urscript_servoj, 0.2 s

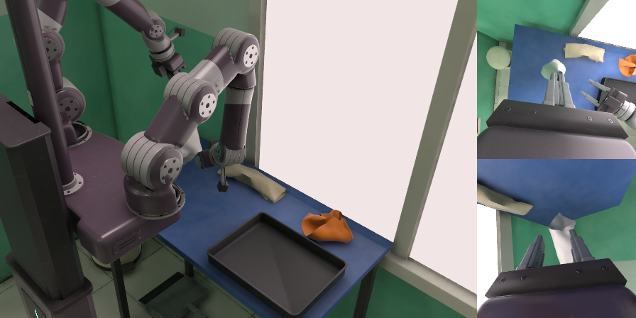R joints -4 51 5 135 -57 -56 -11, 387 -9 175, 29 72 -62, -93 38 0, 49. L joints -9 -7 22 119 -9 24 -162, 418 144 357, 38 0 -93, 1 -100 0, 2. Torso joints 802. Base. Camera -444 -913 1041, 60 56 -58, 69 -72 1
servoj([-0.0700, 0.8851, 0.0813, 2.3501, -1.0026, -0.9841, -0.1895]) # right
rq_move(121) # right
servoj([-0.1652, -0.1156, 0.3819, 2.0718, -0.1589, 0.4241, -2.8319]) # left
rq_move(250) # left
set_torso([0.802])
set_base([0.000, 0.000, 0.0000])

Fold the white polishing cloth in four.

rq_move(242) # left
